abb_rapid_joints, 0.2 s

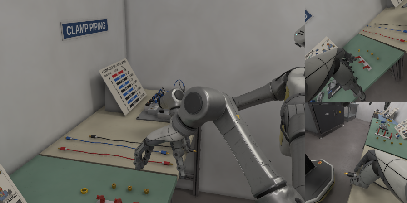R joints 56 16 -39 78 -96 96 148, 492 71 875, -32 -16 -94, -15 98 -11, 11, tips 15 32 134, 17 69 136, 7 47 81, -11 43 72. L joints -12 70 48 135 81 -96 27, 403 529 1051, 0 0 -100, -100 0 0, 104, tips 9 10 133, 25 -112 135, 7 -113 135, -11 -113 131. Torso joints 649. Base. Camera 120 1146 1469, 43 -85 -32, -89 -45 -1
T_ROB_R: MoveAbsJ [56.4,16.1,-39.4,78.0,-96.2,95.8,148.3], vmax, fine, tool0;
T_ROB_R: g_MoveTo 10.6;
T_ROB_R: Set_thumb [15.4,31.5,134.4];
T_ROB_R: Set_index [16.7,69.3,135.7];
T_ROB_R: Set_middle [6.9,47.3,80.6];
T_ROB_R: Set_ring [-10.6,43.3,71.7];
T_ROB_L: MoveAbsJ [-12.3,70.2,47.9,135.1,81.2,-96.2,27.1], vmax, fine, tool0;
T_ROB_L: g_MoveTo 103.7;
T_ROB_L: Set_thumb [8.8,9.9,133.1];
T_ROB_L: Set_index [24.9,-112.4,134.9];
T_ROB_L: Set_middle [6.5,-112.6,135.3];
T_ROB_L: Set_ring [-11.3,-113.2,131.3];
Set_torso [649.3];
Set_base [0.0,0.0,0.0];

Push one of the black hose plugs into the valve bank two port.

T_ROB_R: MoveAbsJ [58.7,14.1,-41.5,72.1,-94.7,100.0,152.2], vmax, fine, tool0;
T_ROB_R: g_MoveTo 12.2;
T_ROB_R: Set_thumb [15.4,30.7,134.4];
T_ROB_R: Set_index [16.5,70.3,135.7];
T_ROB_R: Set_middle [6.9,46.5,80.5];
T_ROB_R: Set_ring [-10.6,43.3,71.2];
T_ROB_L: MoveAbsJ [-12.3,70.2,48.0,135.1,81.3,-96.2,27.2], vmax, fine, tool0;
